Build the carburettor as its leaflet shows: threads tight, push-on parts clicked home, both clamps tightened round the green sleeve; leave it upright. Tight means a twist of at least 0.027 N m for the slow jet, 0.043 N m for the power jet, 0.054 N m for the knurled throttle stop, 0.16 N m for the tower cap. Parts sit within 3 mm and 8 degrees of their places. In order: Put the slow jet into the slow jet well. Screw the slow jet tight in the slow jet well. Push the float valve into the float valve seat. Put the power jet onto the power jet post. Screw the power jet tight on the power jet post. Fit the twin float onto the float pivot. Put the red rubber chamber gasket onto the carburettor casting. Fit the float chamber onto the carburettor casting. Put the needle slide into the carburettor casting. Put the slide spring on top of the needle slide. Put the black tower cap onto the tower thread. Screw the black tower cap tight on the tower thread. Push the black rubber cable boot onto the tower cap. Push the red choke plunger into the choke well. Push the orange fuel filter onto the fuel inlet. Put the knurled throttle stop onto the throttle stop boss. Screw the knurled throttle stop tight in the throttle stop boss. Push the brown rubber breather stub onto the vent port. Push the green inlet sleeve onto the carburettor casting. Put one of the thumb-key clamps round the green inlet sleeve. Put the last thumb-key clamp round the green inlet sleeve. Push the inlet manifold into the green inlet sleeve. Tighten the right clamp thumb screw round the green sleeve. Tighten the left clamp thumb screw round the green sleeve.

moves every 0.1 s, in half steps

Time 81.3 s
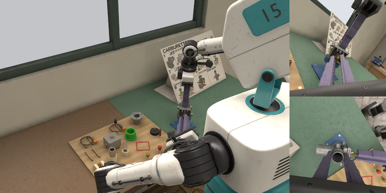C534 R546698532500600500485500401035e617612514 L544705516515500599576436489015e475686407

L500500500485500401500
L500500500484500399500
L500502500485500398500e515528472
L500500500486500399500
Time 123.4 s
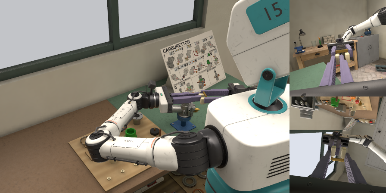C534 R559671505401494485515500401041e695657492 L557673509599500516516500401012e467667427

L500500500500500500510
L500500500500500500507
hold
hold
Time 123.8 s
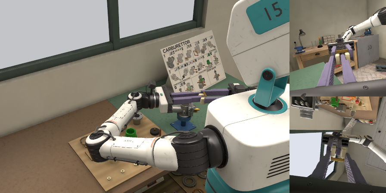C534 R559671505401494485515500401041e695657492 L557673509599500516516500401019e467667427

R507500502 L493500498499500501531
R527502505 L472502497494500506500
R544512511500504500500 L460504499484500512500
R549534525500510497500 L466506508470498523500
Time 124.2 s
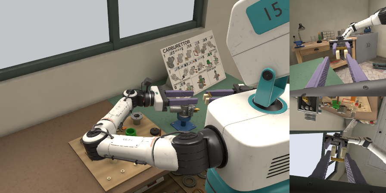C534 R566673507401495487513500401041e698655489 L551674509598509516517492402050e465664426

R543556539500512494500 L480508519461494532500
R530572552500512494500 L492510530460492536500
R517578558500510494500 L502508534458490537500
R513578560500510497500 L508508537458486537500
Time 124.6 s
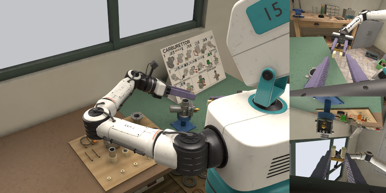C534 R572688519400498496504499400041e699658487 L550676515591540515529468410050e465649433

R510574560500510497500e474528516 L509508536461484537500
R497570558500510497500e467530521 L511506534462480539500
R483558549500508497500e464532521 L511506534464478537500
R473534529500506497500 L506506533465476536500
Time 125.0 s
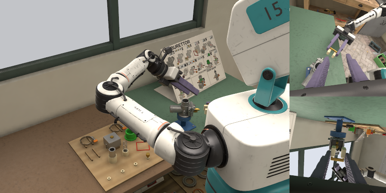C534 R570702530400499501499499400041e692665491 L552677523573567512552455427050e473632444

R471512514500504497500 L504508530467472538500
R482502504 L501506527471470539500e571428542
R496500501500502500500 L500508523474470539500
L495508521475468541500
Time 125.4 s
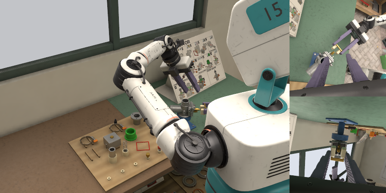C534 R567703531400500503497499400041e690668493 L552679529548587508579461452050e489617453

L491510517478466541500
L487512512481466541500
L484516510482464539500
L483520508485464539500
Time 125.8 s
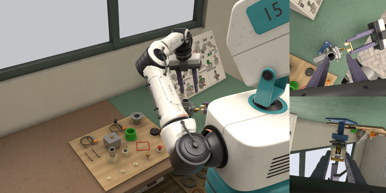C534 R567703531400500503497499400041e690668492 L549681531522597503595479477050e506610460

L484524504491468537500
L489524500495478527500
L492520500497486517500
hold
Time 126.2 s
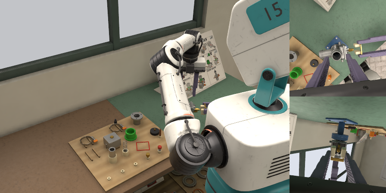C534 R567703531400500503497499400041e690668492 L547686532500600500600500497050e518611463

hold
hold
L499516499501498501500
L496534499
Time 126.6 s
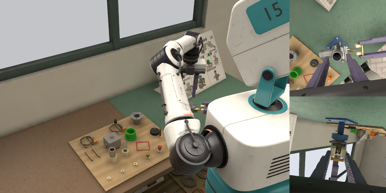C534 R567703531400500503497499400041e690668492 L546689531499600500600501498050e518611463

L496542499
L497540500
L500532500
L500522500
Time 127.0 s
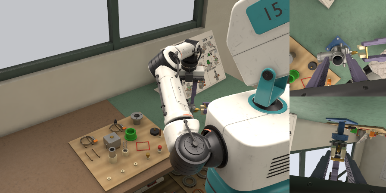C534 R567703531400500503497499400041e690668492 L546697531499600500600501498050e516614464

L500512500
hold
hold
L501500499501500499460
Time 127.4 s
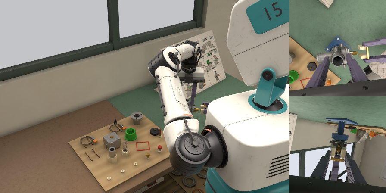C534 R567703531400500503497499400041e690668492 L546698531500600500600500498050e516615464

L500500500501500499460
L500500500500500500460
hold
L501500499500500500460
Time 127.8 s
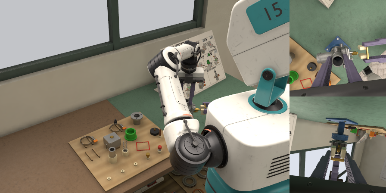C534 R567703531400500503497499400041e690668492 L546698531500600501600500498034e516615464

L500500500500500500490
L500500500500500500490
L500500500500500500490
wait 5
R497502497501500501500
R494502497
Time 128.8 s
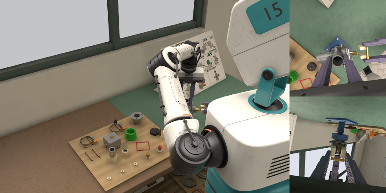C534 R567703531400500503497500400041e690668492 L546698531500600501600500498034e516615464

R492500500
R490500501
R489500500
R490500501
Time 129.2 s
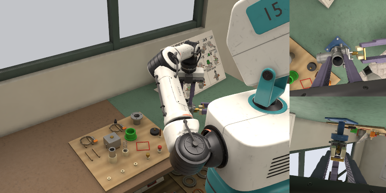C534 R565703531400499503497500400041e688669493 L546698531500600501600500498034e516615464

R490500501
R490500501
R489500500
R489500500
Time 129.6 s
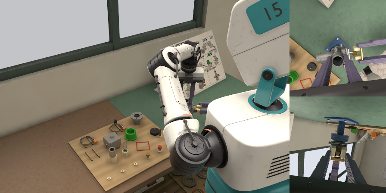C534 R562703531400499503497500400041e687670494 L546698531500600501600500498034e516615464

R492500500
R492500500
R490500501
R490500501
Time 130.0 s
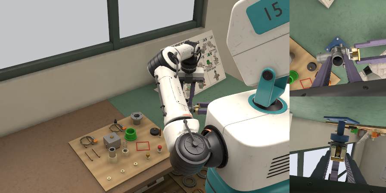C534 R560703531400499503497500400041e685671494 L546698531500600501600500498034e516615464

R489500500
R489500500
R490500501
R490500501
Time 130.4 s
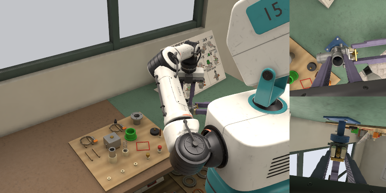C534 R558703531400499503497500400041e684671495 L546698531500600501600500498034e516615464

R489500500
R490498498
R490498498
R486498500
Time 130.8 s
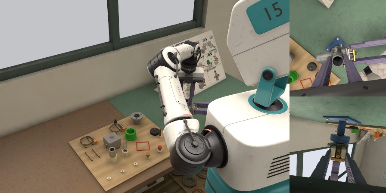C534 R556703531400499503497500400041e683672495 L546698532500600501600500498034e516615464

R483498500
R479498498
R475498499
R475500499
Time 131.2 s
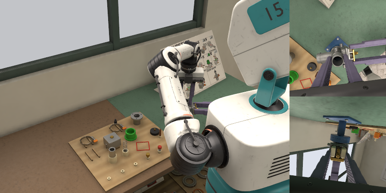C534 R556703531400499503497500400041e682672496 L546698532500600501600500498034e515615464

R497500500 L497500500500500500500
hold
hold
hold
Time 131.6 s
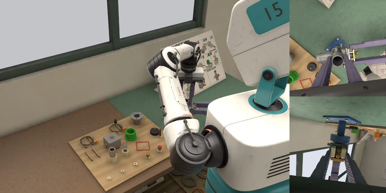C534 R556703531400500503497500400041e683672496 L546698532500600501600500498034e515615464

hold
R497500500 L499502501
R500500500500500500500
hold
hold
